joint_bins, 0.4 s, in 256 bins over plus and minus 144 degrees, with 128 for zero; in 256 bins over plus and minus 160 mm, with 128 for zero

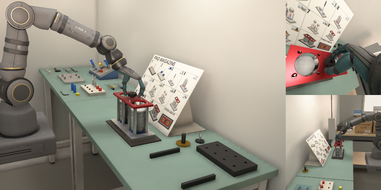R joints -19 2 -27 114 -30 35 50, 483 -97 1014, -1 0 -100, 80 -61 0, 42, tips 13 12 105, 20 66 105, 5 67 105. Torso joints 525. Base. Camera 8 -1090 1340, 44 85 -29, 89 -46 3

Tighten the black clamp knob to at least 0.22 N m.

134 130 125 126 170 129 65 132 128 128 128 128 128 128 128 128 128 128 128 128 128
